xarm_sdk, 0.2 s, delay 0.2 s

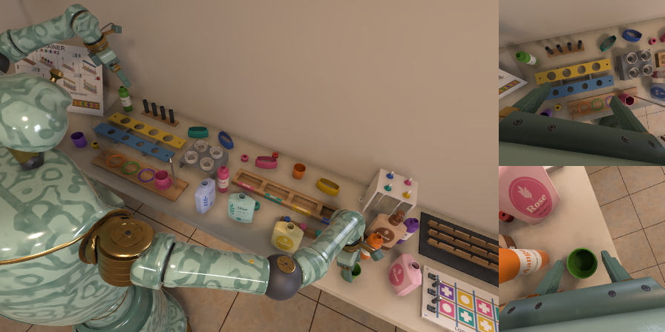R 482 -679 49, 0 -41 -91, -100 -1 0, 70. L 504 320 333, 29 -8 -95, -29 -96 0, 110. Base. Camera -31 -543 902, 59 32 -74, 55 -83 8
right.set_servo_cartesian([481.7, -679.4, 49.1, 179.8, -24.4, -89.4])
right.set_gripper_position(543)
left.set_servo_cartesian([504.4, 320.4, 332.8, -179.8, -17.4, -16.6])
left.set_gripper_position(850)
base.move(0.0, 0.0, 0.0)

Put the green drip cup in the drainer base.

right.set_servo_cartesian([481.6, -679.0, 45.4, 180.0, -24.2, -89.4])
right.set_gripper_position(547)
left.set_servo_cartesian([504.0, 320.6, 332.9, -179.8, -17.4, -16.6])
